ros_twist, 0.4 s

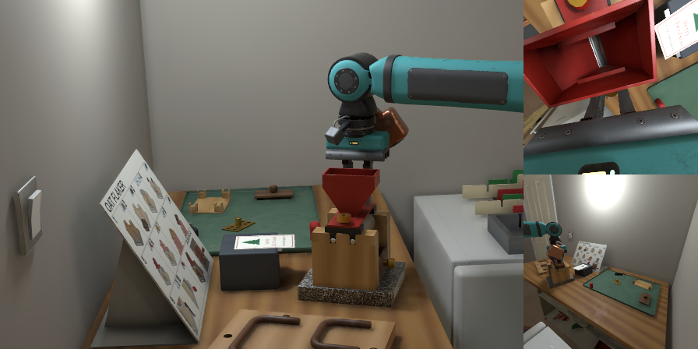R 458 -198 162, 0 0 -100, 94 -33 0, 23. Base. Camera 556 1390 616, 5 -97 -25, -100 -4 -5

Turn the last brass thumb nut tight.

twist: {linear: {x: 0.000, y: 0.000, z: 0.000}, angular: {x: 0.00, y: 0.00, z: -0.14}}
gripper: {position: 0.013}
cmd_vel: {linear: {x: 0.000, y: 0.000}, angular: {z: 0.000}}
